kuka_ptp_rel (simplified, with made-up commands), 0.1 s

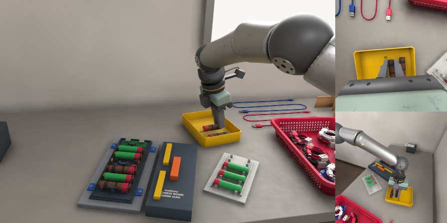R joints 37 63 -49 70 30 66 88, 286 -585 860, -26 -5 -97, -19 98 0, 16. Torso joints 488. Camera 604 216 1301, -17 -89 -43, -98 17 3

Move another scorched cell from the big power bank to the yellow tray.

PTP_REL {A1 0.01, A2 0.21, A3 0.10, A4 -0.04, A5 0.07, A6 -0.18, A7 0.08}
GRIP(0.0)
